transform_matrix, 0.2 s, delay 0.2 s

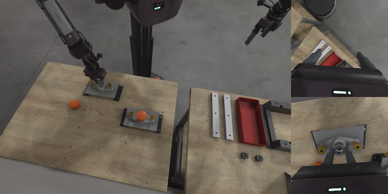R 160 -443 112, 0 -1 -100, 66 75 0, 33. L 471 372 350, 0 0 -100, 0 100 0, 110. Base. Camera 744 -450 896, -40 23 -89, 48 87 1
right matrix: -0.752 0.659 0.002 0.160 0.659 0.752 -0.007 -0.443 -0.006 -0.004 -1.000 0.112; gripper: 0.033
left matrix: -1.000 0.000 -0.002 0.471 0.000 1.000 0.000 0.372 0.002 0.000 -1.000 0.350; gripper: 0.110
base: 0.000 0.000 0.000

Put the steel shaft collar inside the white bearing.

right matrix: -0.752 0.659 0.002 0.159 0.659 0.752 -0.006 -0.444 -0.006 -0.003 -1.000 0.110; gripper: 0.023
left matrix: -1.000 0.000 -0.002 0.471 0.000 1.000 -0.001 0.372 0.002 -0.001 -1.000 0.350
